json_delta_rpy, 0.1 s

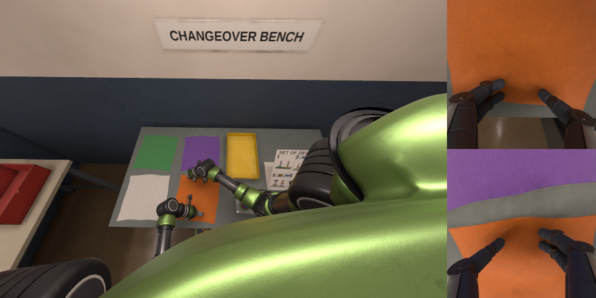R 403 20 25, 0 0 -100, -45 -89 0, 54, tips 0 -36 145, 12 35 146, -12 35 147. L 223 112 26, 0 0 -100, -46 -89 0, 53, tips 0 36 145, 12 -35 147, -12 -35 147. Base. Head -22 62. Camera 91 -23 957, 43 -18 -88, -37 -93 0

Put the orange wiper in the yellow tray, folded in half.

{"right": {"position": {"x": -0.6, "y": 0.0, "z": -1.3}}, "left": {"position": {"x": -0.6, "y": -0.7, "z": -0.8}}}
